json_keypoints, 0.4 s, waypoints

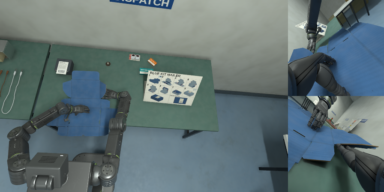R 639 -131 801, 10 27 -96, 30 91 29, 24, tips 48 87 62, 22 119 80, 3 129 86, -15 121 82, -33 102 73. L 487 61 813, 2 -3 -100, -30 95 -3, 81, tips 13 11 103, 17 -89 104, 2 -91 105, -11 -91 102, -23 -88 86. Base. Camera 119 -273 2227, 36 -10 -93, 4 -99 12
{"right": {"points": [627.7, -163.7, 916.2, 632.5, -151.2, 794.9, 645.7, -110.8, 807.8], "thumb": [47.8, 87.0, 62.3], "index": [22.4, 119.4, 79.8], "middle": [3.4, 128.5, 86.0], "ring": [-14.7, 121.2, 82.1], "little": [-33.0, 101.9, 73.5]}, "left": {"points": [485.1, 64.7, 932.6, 472.5, 109.1, 811.0, 502.3, 13.1, 814.4], "thumb": [13.0, 10.6, 103.1], "index": [17.4, -89.4, 104.1], "middle": [2.2, -90.9, 105.4], "ring": [-10.9, -90.6, 102.2], "little": [-23.5, -87.7, 85.9]}, "base": [0.0, 0.0, 0.000]}

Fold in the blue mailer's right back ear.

{"right": {"points": [630.0, -162.7, 916.8, 634.4, -150.2, 795.5, 647.8, -109.9, 808.3], "thumb": [39.4, 89.8, 63.0], "index": [23.8, 124.2, 74.8], "middle": [3.5, 128.6, 85.9], "ring": [-14.7, 121.2, 82.2], "little": [-33.1, 102.7, 71.8]}, "left": {"points": [483.9, 62.2, 921.0, 469.3, 110.2, 801.0, 497.9, 13.8, 801.0], "thumb": [12.7, 9.6, 103.8], "index": [17.4, -89.4, 104.3], "middle": [7.3, -94.8, 105.4], "ring": [-10.6, -90.8, 102.2], "little": [-23.1, -88.5, 85.3]}}
